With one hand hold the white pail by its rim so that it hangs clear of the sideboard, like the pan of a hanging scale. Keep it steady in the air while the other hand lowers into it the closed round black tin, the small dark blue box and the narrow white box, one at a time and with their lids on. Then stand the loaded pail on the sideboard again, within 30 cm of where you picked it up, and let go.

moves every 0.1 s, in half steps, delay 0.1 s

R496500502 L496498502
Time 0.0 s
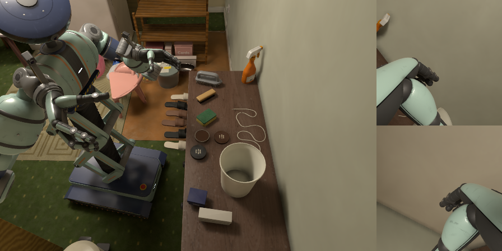C553 R447604334600504493493511401096t515488623i521606624m504606625r487607622e356654320 L473659445548502412413486453096t515512623i521394624m504394625r487393622e439724516

R496502500 L496502500
R496516500e518518503 L496516500e496522506
R496532500e518536503 L496534500e496540506
R498548502e518548503 L498548500e495554508
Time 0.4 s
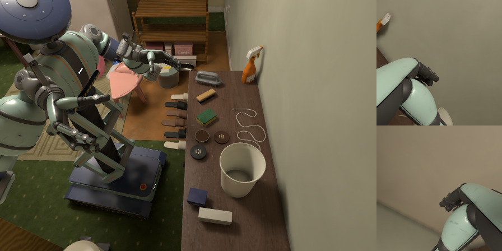C553 R447607334600504493493511401096t515488623i521606624m504606625r487607622e356655320 L473662446548502412413486453096t515512623i521394624m504394625r487393622e438725517

R498552502e514550501 L498552500e491556511
R496548502e514548501 L496548500e493554509
R494540500e518546503 L494542500e496548506
R496538500e518544503 L496538498e498546506
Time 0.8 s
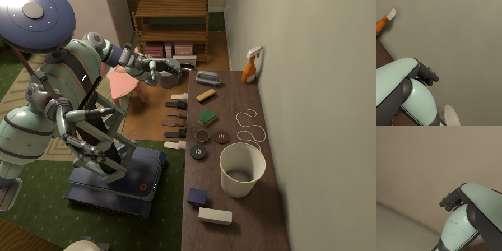C553 R447618334600504493493511401096t515488623i521606624m504606625r487607622e355666320 L473673446548502412413486452096t515512623i521394624m504394625r487393622e437736517

R498536500e520540503 L498534498e500542504
R498522502e524530504 L498520500e506530500
hold
hold
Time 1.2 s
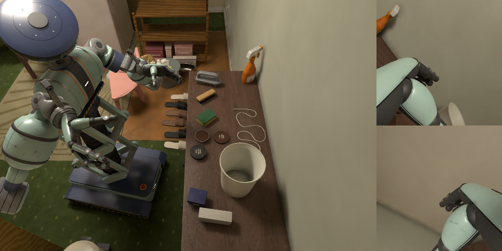C553 R447625334600504493493511401096t515488623i521606624m504606625r487607622e356674320 L473679445548502412413486453096t515512623i521394624m504394625r487393622e438744517

hold
hold
hold
hold
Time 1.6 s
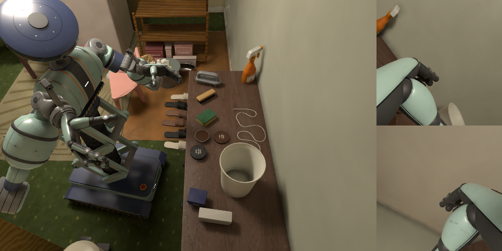C553 R447624334600504493493511401096t515488623i521606624m504606625r487607622e357674320 L473679446548502412413486453096t515512623i521394624m504394625r487393622e439744516

R498502502500498500500 L496500500
R502508506502496502500
R509514509502494504500
R515520515505490508500
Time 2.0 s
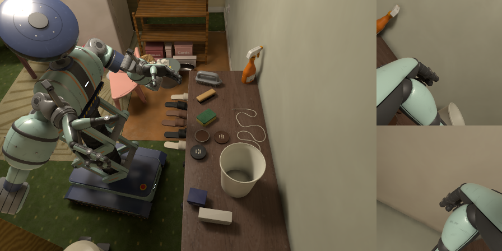C553 R448626334600505495494511401096t515488623i521606624m504606625r487607622e356674320 L473679446548502412413486453096t515512623i521394624m504394625r487393622e439744516

R519528521507486510500
R522534525509484509500
R522542529509482511500
R524548532511480515500
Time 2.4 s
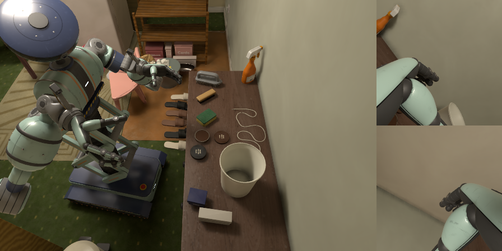C553 R453632339599511505503516401096t515488623i521606624m504606625r487607622e357675320 L473679446548502412413486453096t515512623i521394624m504394625r487393622e439744516

R527556538515476517500
R527560546517474517500
R524566553521472519500e514506501
R520570557523470521500
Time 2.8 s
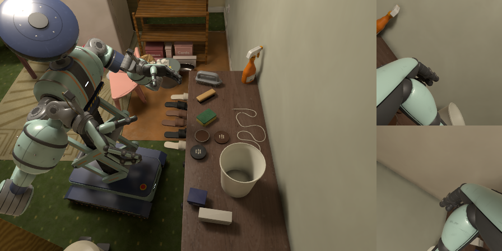C553 R459645348595522524518528406096t515488623i521606624m504606625r487607622e358677320 L473679446548502412413486453096t515512623i521394624m504394625r487393622e439744516

R516570561527470520500
R512574567530468522500
R507572572534468522500
R499570574538468524500
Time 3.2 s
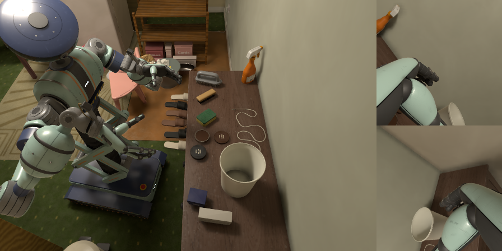C553 R462661363583528549531551420096t515488623i521606624m504606625r487607622e358679319 L473679446548502412413486453096t515512623i521394624m504394625r487393622e439744516

R491566577542470525500
R485562579546472525500e516514501
R481554579550474527500e516514501
R477544578554476527500e520516503
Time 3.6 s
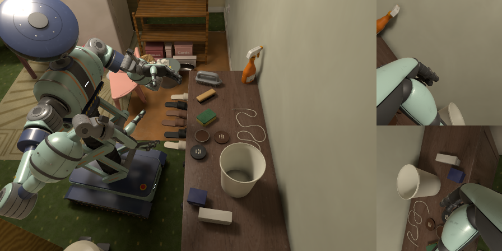C553 R460675380565521573534578448096t515488623i521606624m504606625r487607622e358682319 L473679446548502412413486453096t515512623i521394624m504394625r487393622e439744516

R475536574556478528500e518518501
R474528568558482530500
R476518562562486530500
R480504555566490532500
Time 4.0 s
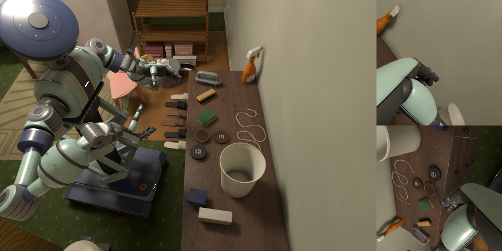C553 R455681396552499585519598489096t515488623i521606624m504606625r487607622e357685319 L473679446548502412413486453096t515512623i521394624m504394625r487393622e439744516

R487486545568498532500
R498466532572504533500e520514503 Le496504506
R511450519576512533500e522510503
R524436504581518537500e524514502
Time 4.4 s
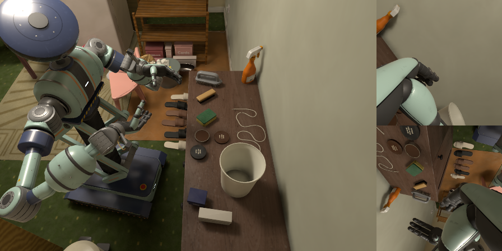C553 R454677403555473579499594533096t515488623i521606624m504606625r487607622e357689319 L473679446548502412413486453096t515512623i521394624m504394625r487393622e439744516

R533432488585522538500e528514504
R542434471585526542500e528508504
R547444457583528545500e526508504
R549458449581528547500e528510504
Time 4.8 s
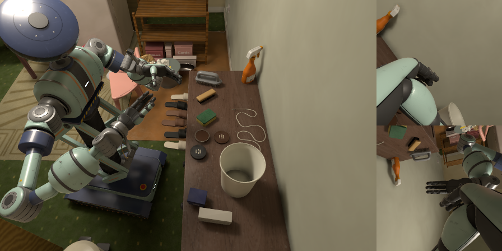C553 R464662398579453539487549586096t515488623i521606624m504606625r487607622e358690319 L473679446548502412413486453096t515512623i521394624m504394625r487393622e439744516

R550478441582528551500e530512506
R550498437578528553500
R546514437576526553500
R540530439572526551500e526510504
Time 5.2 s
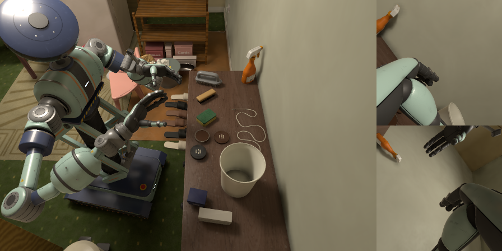C553 R476660383597476498500490600096t515488623i521606624m504606625r487607622e359690319 L473679446548502412413486453096t515512623i521394624m504394625r487393622e439744516

R534546444568526554500e526514504
R525556450564526554500
R517566459560526554500
R508572465556524552500
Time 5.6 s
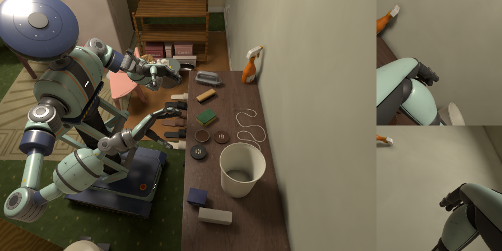C553 R483673371595522478530450581096t515488623i521606624m504606625r487607622e361692319 L473679446548502412413486453096t515512623i521394624m504394625r487393622e439744516

R498574472551522551500
R491574479547522549500
R485574487541522547500
R480570493537520546500e528514506
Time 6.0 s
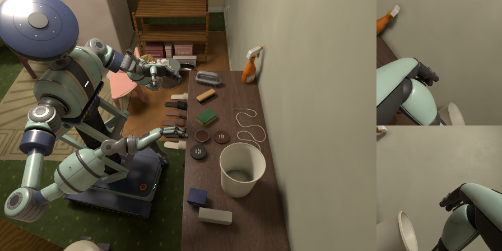C553 R482690365575562479562442552096t515488623i521606624m504606625r487607622e361692319 L473679446548502412413486453096t515512623i521394624m504394625r487393622e438744516

R474564500535518544500
R472560502531516542500
R470552504527514538500
R470544506522512533500
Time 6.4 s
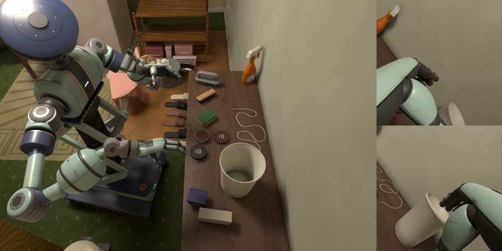C553 R476705365550586489584455530096t515488623i521606624m504606625r487607622e362693320 L473679446548502412413486453096t515512623i521394624m504394625r487393622e438744517

R470538506520512529500
R470534508516510527500
R474526508514508523500
R478520507511506517500
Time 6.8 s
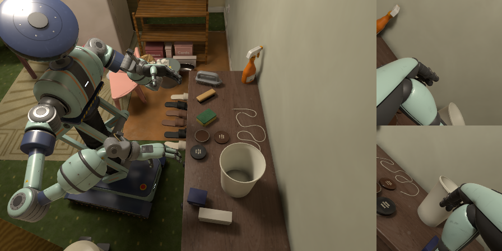C553 R469714367530595498594471518096t515488623i521606624m504606625r487607622e362693320 L473679446548502412413486453096t515512623i521394624m504394625r487393622e438744517

R482514505507504514500
R486510503505502510500
R492502503502502506500
R494500500
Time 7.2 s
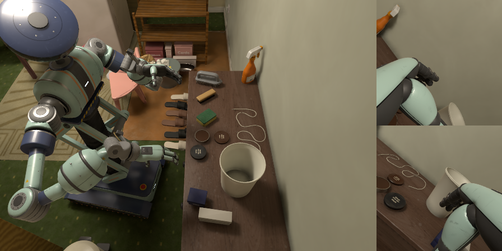C553 R466717368521598503597479513096t515488623i521606624m504606625r487607622e363693320 L473679446548502412413486453096t515512623i521394624m504394625r487393622e438744517

hold
hold
hold
hold
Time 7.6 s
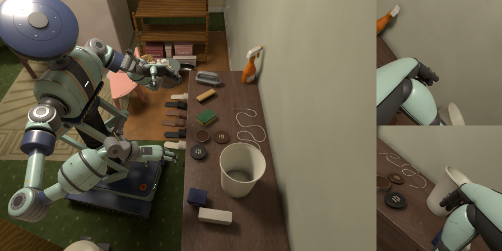C553 R466717368520598503597479513096t515488623i521606624m504606625r487607622e363693320 L473679446548502412413486453096t515512623i521394624m504394625r487393622e438744517

hold
R496496502
hold
hold
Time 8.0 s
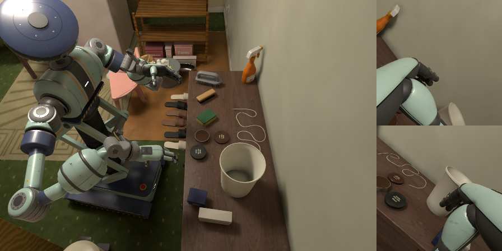C553 R466717368520598502597479513096t515488623i521606624m504606625r487607622e363693320 L473679446548502412413486453096t515512623i521394624m504394625r487393622e438744517

L498498498
L505500490506504496500t500497501i500503501m500504500r500504500
L515502479516506493500t500493501i500507501m500507500r500507500
L526506466523510490500t500490501i500510501m500510500r500510500
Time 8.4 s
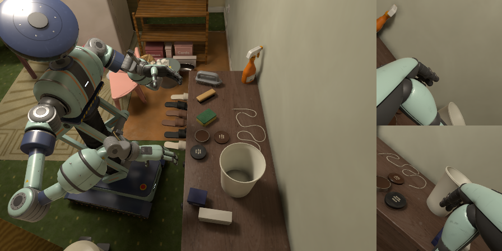C553 R465717368520598502597479513096t515488623i521606624m504606625r487607622e363693320 L474679444546504411412489454096t515511623i521396625m504396625r488395622e439744517

L533510458527512488500t500489500i500510500m500511500r500511500
L537510453531514486500t500490500i500510500m500511500r500511500e520474525
L537508453531516484500t500498500i500501500m500501500r500506500e521470521
L537510453531516484500t500487501i500508501m500504500r500506500e521466513
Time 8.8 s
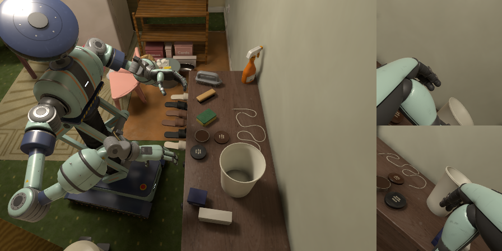C553 R465717368520598502597479513096t515488623i521606624m504606625r487607622e363693320 L482682435539519410408506461073t515498624i521409625m504409625r488409622e442739520

L537510451531514486500t500497500i500501500m500502500r500501500e522464507
L537510451533514486500t500496500i500503500m500505500r500503500
L537510451533514486500t500502499i500497499m500501500
L537510451531514484500t501483499i500508500m500505500
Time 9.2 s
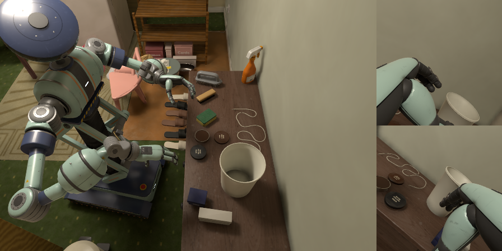C553 R465717368520598502597479513096t515488623i521606624m504606625r487607622e363693320 L490685425533536413406524475066t515493625i521412626m504412625r488412622e447731521

L535510452531516484500t499500500i500500499m500501500
L535510452531516486500t500498500i500502500m500502500
L535508450531514486500t499509500i500498500
L535508450531514484500t500505500e518448473
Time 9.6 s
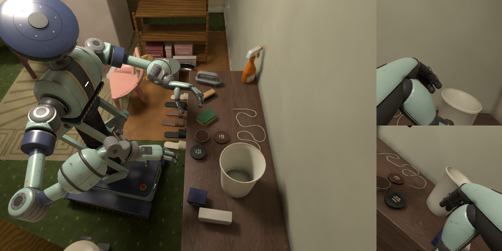C553 R466717368520598502597479513096t515488623i521606624m504606625r487607622e363693320 L498688414528552420408538492060t515488625i521414625m504414625r488413622e451722518

L535510450531514484500
L537510451531514486500
L537510449533514486500
L535508450533514486500
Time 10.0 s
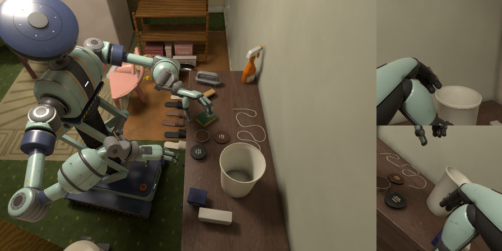C553 R465717368520598502597479513096t515488623i521606624m504606625r487607622e363693320 L507691404527567431412547511064t515493625i521414626m504414625r488413622e455712513

L533510450531514486500
L533510450531514484500
L535510450531516484500
L535510450531516486500
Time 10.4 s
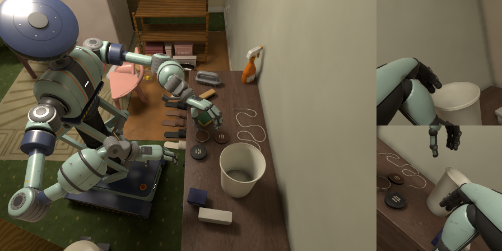C553 R465717368520598502597479513096t515488623i521606624m504606625r487607622e363693320 L514694394528577443419551529064t515493625i521414626m504414625r488413622e456701503

L533512450531514486500
Re520508505 L527512452531514486500e474438412
L523512456529514486500e468432408
L520504467523510486500e460448412
